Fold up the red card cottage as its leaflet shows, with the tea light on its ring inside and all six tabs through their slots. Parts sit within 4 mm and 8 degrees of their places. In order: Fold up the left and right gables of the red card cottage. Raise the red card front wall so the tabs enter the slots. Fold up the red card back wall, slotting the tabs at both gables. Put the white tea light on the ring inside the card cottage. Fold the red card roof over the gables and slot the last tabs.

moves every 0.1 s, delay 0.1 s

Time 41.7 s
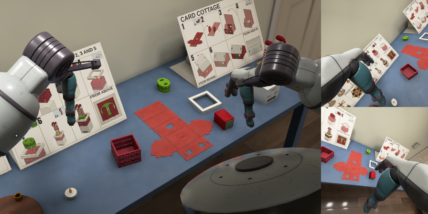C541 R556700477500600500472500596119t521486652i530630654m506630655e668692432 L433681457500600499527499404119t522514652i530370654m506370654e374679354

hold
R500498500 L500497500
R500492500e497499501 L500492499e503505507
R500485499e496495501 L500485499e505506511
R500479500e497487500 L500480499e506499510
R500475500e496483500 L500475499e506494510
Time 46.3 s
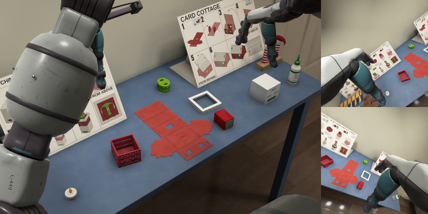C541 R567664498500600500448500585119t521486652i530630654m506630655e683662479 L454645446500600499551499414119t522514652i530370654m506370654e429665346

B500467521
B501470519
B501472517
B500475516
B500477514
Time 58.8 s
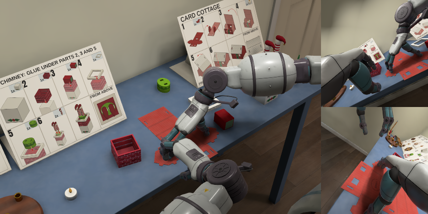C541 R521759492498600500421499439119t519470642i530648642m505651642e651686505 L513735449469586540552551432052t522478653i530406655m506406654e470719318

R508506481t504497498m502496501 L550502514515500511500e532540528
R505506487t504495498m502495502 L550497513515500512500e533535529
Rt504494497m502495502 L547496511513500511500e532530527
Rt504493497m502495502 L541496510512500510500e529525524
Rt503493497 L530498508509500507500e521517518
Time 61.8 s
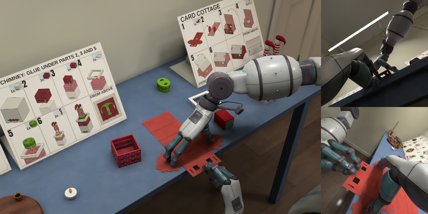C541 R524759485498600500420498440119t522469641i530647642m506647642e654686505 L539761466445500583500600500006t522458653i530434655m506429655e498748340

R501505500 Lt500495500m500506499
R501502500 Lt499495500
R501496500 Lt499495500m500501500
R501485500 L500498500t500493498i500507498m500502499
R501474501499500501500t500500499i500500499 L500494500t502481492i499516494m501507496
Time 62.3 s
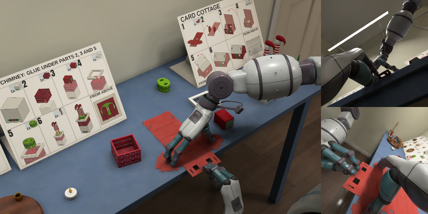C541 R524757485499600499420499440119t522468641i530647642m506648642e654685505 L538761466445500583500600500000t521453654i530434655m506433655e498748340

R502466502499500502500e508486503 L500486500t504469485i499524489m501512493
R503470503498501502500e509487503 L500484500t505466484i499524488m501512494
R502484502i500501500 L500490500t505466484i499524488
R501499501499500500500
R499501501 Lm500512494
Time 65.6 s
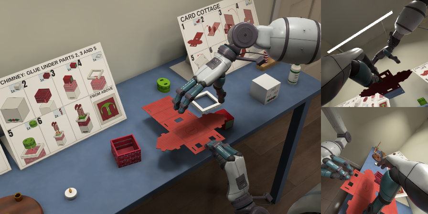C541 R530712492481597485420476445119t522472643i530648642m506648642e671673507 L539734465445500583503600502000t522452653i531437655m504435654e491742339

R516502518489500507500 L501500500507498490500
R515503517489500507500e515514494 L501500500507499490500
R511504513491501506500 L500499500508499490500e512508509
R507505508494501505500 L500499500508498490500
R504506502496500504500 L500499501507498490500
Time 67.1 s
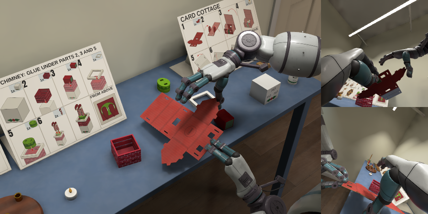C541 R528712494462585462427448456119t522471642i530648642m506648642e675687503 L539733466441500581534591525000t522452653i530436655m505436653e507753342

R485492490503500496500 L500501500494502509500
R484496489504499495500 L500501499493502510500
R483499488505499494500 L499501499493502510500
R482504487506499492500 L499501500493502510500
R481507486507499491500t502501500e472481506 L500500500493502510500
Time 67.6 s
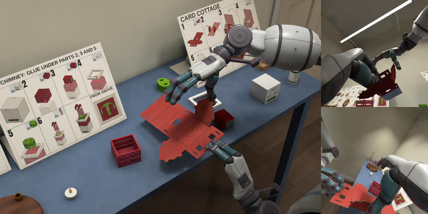C541 R520709489469589467424456452119t520466640i530648642m506648642e666681506 L539734466442500582520597514000t522452653i530436655m505436653e501750339

R481510486507499491500 L500500500493502510500
R482513485507499491500t503501501 L499501500494502509500e486489496
R482516485506499491500 L499501500495501508500
R484515487506499492500t503501500 L499500500495501508500t505465484m502511495
R490510492506499493500t501501500 L500501500495502507500
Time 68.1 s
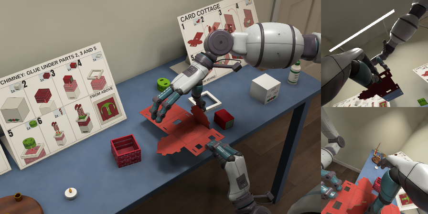C541 R511715481486597478419476446119t522467640i530648642m506648642e650673508 L539734466444500583503600502000t522452653i530436655m505436653e494745336

R497503497505499493500 L500500499495502507500
R505493504505499493500 L500500499495501507500
R510486509506499493500t499496498e497476503 L500500500495501506500
R510483508506500492500t498497499 L500500500495501506500e490491498
R507486505505499492500 L500500500495501507500
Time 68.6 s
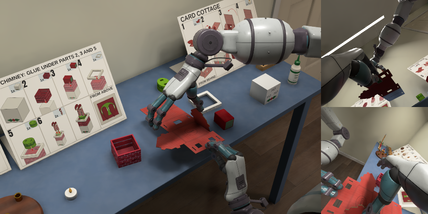C541 R511715482500599488418493443119t523470642i530648642m506648642e643665509 L539734466446500584490599493000t522452653i530436655m506436654e490742333

R500491500506499491500 L500500500495502507500
R494496495507499490500 L499501500495502507500
R491497491507499490500 L498500500495501507500
R491499491507498491500 L499500499495501507500
R492502491506498491500 L500500499495501507500
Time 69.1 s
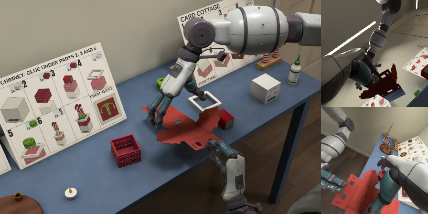C541 R512711481517599500419514442119t522467641i530648642m506648642e634655508 L538734465447501585477596484000t522452653i530436655m506436654e485737331

R492506493505499492500 L500500500496501506500
R494510494505500493500 L500500500497501505500
R497513496505499494500 L500500500497501504500
R504513502503499496500e496498499 L500500500498501503500
R511513506502500498500e506500502 Le497496501
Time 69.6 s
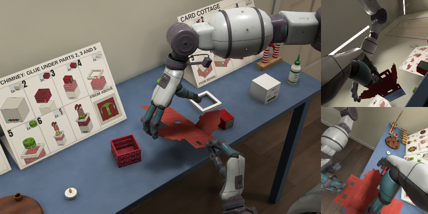C541 R509715478531595510424531443119t521467641i530648642m506648642e622651505 L539735465448502585466592478000t522452653i530436655m506436654e482734329

R516511510501500499500e513502503 L500500500500500500500
R517507510500500500500 L500500501501500499500
R515500510499500501500 L500501500502499497500
R512492509498500503500 L499500500503499495500
R512489509497500504500i502495503 L498498501504499494500
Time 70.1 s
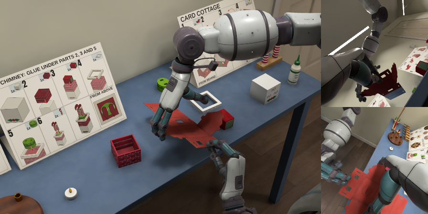C541 R516719483532594511424532443119t521467641i528652639m506648642e628652507 L539735465448502586467592478000t522452653i530436655m506436654e482733330

R513492509496500505500i502494503 L499498501505499493500
R514496510495500506500i502494503 L500499501506498492500
R514498510495500507500 L500500500507498491500
R515500510495501507500e529508503 L500499500507498491500
R516502510495501507500e529508502 L500499501507498492500e509510508
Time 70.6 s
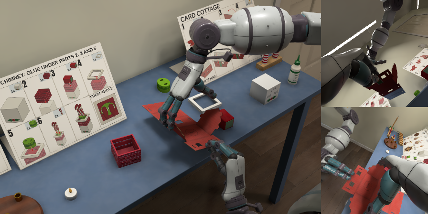C541 R522715487522598503421519442119t522467641i530646642m506648642e641655509 L539734465447501585481597487000t522452653i530436655m506436654e486738331

R517506511495500507500 L501500500506498492500
R518508512495500506500 L501500500506499492500
R519511512496501506500i500501500 L501500500505499493500
R518513511496501506500 L500500501504499495500
R517514510495501506500 L500500501503499496500
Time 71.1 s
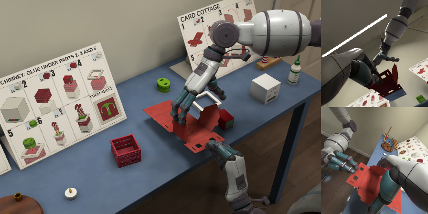C541 R531718493509599494418504442119t521467641i531646642m506648642e657662509 L539734465445500584496600497000t522452653i530437655m506436654e491743334

R513513508495501506500 L500500500
R502509501496501506500e511509498 L500500500501499499500
R489502493496501505500i499500500
R481496488496501501500
R477495486496501497500
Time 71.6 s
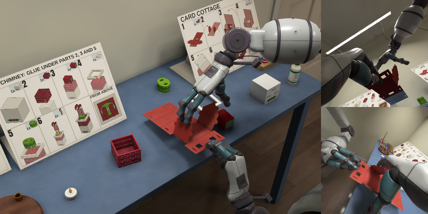C541 R534723494498599486418490444119t521468641i530647642m506648642e666668508 L539734466444500583500600500000t522452653i530436655m506436654e493744335

R477494488495502493500
R481495490494503490500e468492502
R486496493495503491500e474491501
R491497496497502494500
R496499498498501497500
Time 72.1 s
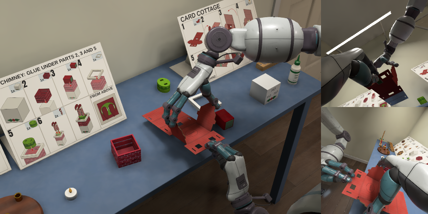C541 R523721488510597476415496448119t521468641i530647642m506648642e651667509 L539734466444500583500600500000t522452653i530436655m506436654e494745335

R499500499
hold
hold
Rt502498501i502493506m500494507
Rt505508506i502493505m500491506
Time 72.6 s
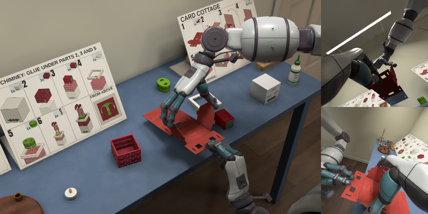C541 R522720487512596475414497449119t521467641i530647642m506648643e649666509 L539734466444500583500600500000t522452653i530436655m506436654e494744335

Rt506518510i502495504m500489506
Rt506519509i501502500m500486505
Rt506515506m500487504
Rt505509503i500504499m500487504
Rt504502501i500505498m500490503
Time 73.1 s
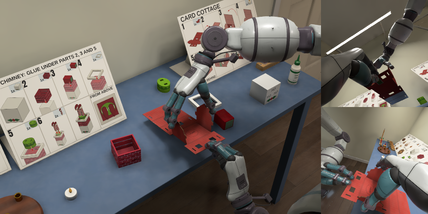C541 R522720487512596475414497449119t530486652i532645646m506629652e649666509 L539734466444500583500600500000t522452653i530437655m506435654e493744335

Rt500501500i501506497
Rt499502501
Rt499506501m500499500
hold
hold
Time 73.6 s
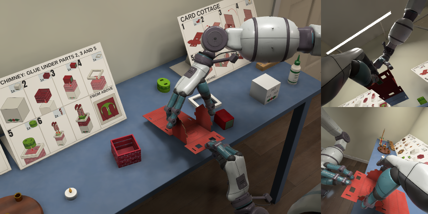C541 R522720487512596475414497449119t531492653i533651643m506621655e649666509 L539734466444500583500600500000t522452653i530437655m506435654e493744335

hold
R499503501498500499500 L500503500
R499508502496501498500 L500507500
R498515503492502495500 L500514500
R498520504489503493500 L500519500e502502501
R497524505487503493500 L500522500
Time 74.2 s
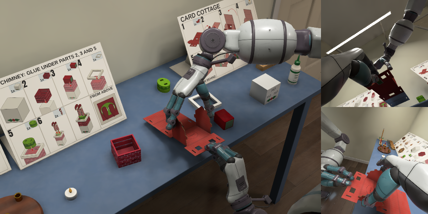C541 R522723488515594468413497450119t531494653i533651643m506621655e647669508 L539737466444500583500600500000t522452653i530437655m506435654e494745335

R497524505486503493500 L499523501
R499523503488503494500e487516496 L501525500
R500520501491504495500 L501524500
R500517500493504496500 L500522500499500500500
R500516500493503497500 L500521500
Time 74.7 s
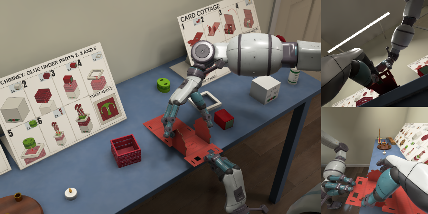C541 R522735489523582447410497456119t531494653i533651643m506621655e640679506 L539750466445499583500600501000t522452653i530437655m506435654e498748336

R500514500494502498500 L500519500e505502502
R501512500495502498500 L500517500e504502503
R501510500497502499500 L500513500
R501508499498501499500 L501510499498500499500
R500504500 L500503500495500496500
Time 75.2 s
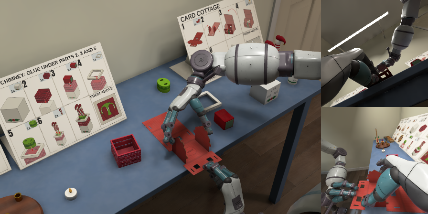C541 R522742488523575438408496461119t531494653i533651643m506621655e638685504 L539760466445500583500600500000t522452653i530437655m506436654e500750336

R500503500 L499498500491500494500
L499494501488500492500
R500500499 L499491501485500490500e491494489
L499491501484500489500e491493491
L498490502485500489500
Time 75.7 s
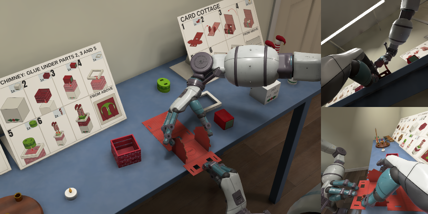C541 R522743488524574437408496461119t531494653i533651643m506621655e638686504 L539759466446521581512598482000t522452653i530437655m506436654e498749332

L498490503485500489500
L498490503484500490500
L497490503484501490500e491493503
L496490504485501489500e490492507
L496490505485500489500e492493510
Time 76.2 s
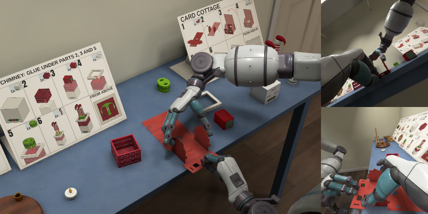C541 R522743488524574437408496461119t531494653i533651643m506621655e638686504 L538755467453553570530585456000t522453653i530437655m506436654e495746330

L496490506484500490500e494493514
L497491507484500490500e494493517
L496492507484500489500e494492519
L495493507484500489500e494492521
L495492507484500489500e494491522
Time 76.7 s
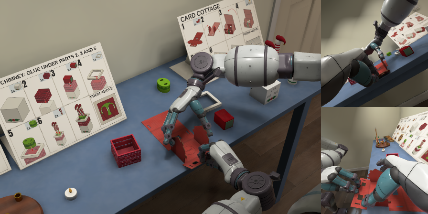C541 R522743488524574437408496461119t531494653i533651643m506621655e638686504 L536752469466579551544562434000t522453653i530437655m506436654e491742338

L495494508484500489500e495491523
L495495508486500490500e496491522
L496497506489500492500
L497498504493500495500t505463482m501510495
L499500502496500497500
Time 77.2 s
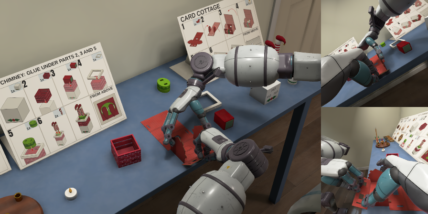C541 R522743488524574437408496461119t531494653i533651643m506621655e638686504 L535749472481594529552535422000t522454653i530438655m506436654e488737349

Lt505470486i498519490m500507497
L500499500i498519489m500507496
hold
Lt505473487i498519490m501506496
Lt506471486i497521489m501507496
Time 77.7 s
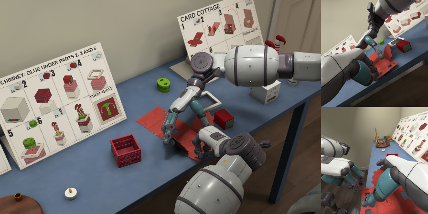C541 R522743488524574437408496461119t531494653i533651643m506621655e638686504 L534749472483595526553531421000t520446651i531438654m505440652e488737350

hold
R500500500500499501500 Lt505477490i499518492m501505498
R500500499501497501500 Lt504485493i499513494m501502499
R499501498501495501500 L500501499t503492496i500508497m500500501
R499500498501495501500 Lt502499499i502503499m499498501
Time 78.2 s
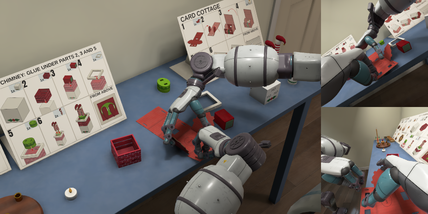C541 R522743488524575438409496459119t531494653i533651643m506621655e637686504 L534749472483595526553531421000t519446651i529436654m506439653e488737350

R500501498501496500500 Lt500505501i500499501m499496502
R500500500501498500500 L500500501499500499500t500504500i500498500
R500500500 L500500502496500498500
L498499503494500496500t501496498i500503498m500501499
L497498504493500495500t503482493i499512495m501506497
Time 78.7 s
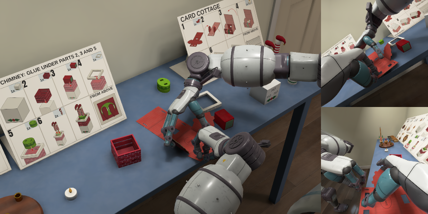C541 R522743487527576441411496454119t531494653i533651643m506621655e635686503 L534749472484596523553528420000t520450651i532435654m505436655e489737351

L497498505492500495500t505471487i498520491m501510495
L497498505492500495500t504474488i497518491e498493514
L497498505493500495500t504483492i501513494m501505497
L498499503495500496500t505490496i506509497m501502499
Lt503498498i505504499m501500500
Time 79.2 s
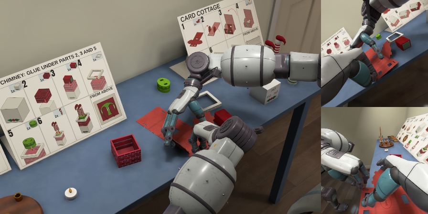C541 R522743487527576441411496454119t531494653i533651643m506621655e635686503 L533749474493599510555512417000t517446649i527436654m504438653e488734357

L500500500499500499500t501506501i500498501m500498501
L500500500t500507501i499497501m500497501
Li500497501m500498501
Lt501498500i500502500m501501500
L501500500501500501500t500510502i500498501m501499500
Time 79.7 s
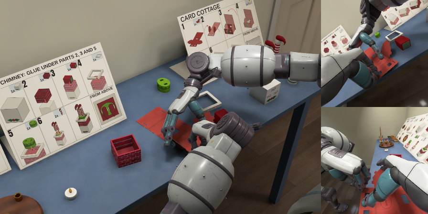C541 R522743487527576441411496454119t531494653i533651643m506621655e635686503 L533748474496600507555508417000t519451650i532435655m504435654e488734358

L501500499502500502500t501506502
L502501497505500504500t501505502i499498500m500499500
L502502495508500505500t501501501i499500499
L503503494510500506500t501499501i499501500
L504503493511500507500t500498501i499501500
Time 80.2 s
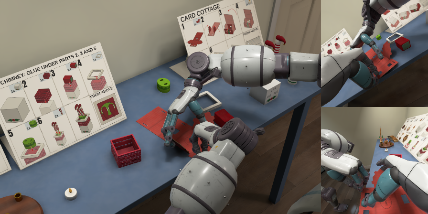C541 R522743487527576441411496454119t531494653i533651643m506621655e635686503 L534749474491599514555517418002t520457652i531434655m505435654e488735355

L504502494511500508500e500505484
L504503494510500508500t500496500e500504485
L503503495509500506500t500495500i500501500e501504487
L503502496506500504500t501495500
L502501498503500502500t501496500
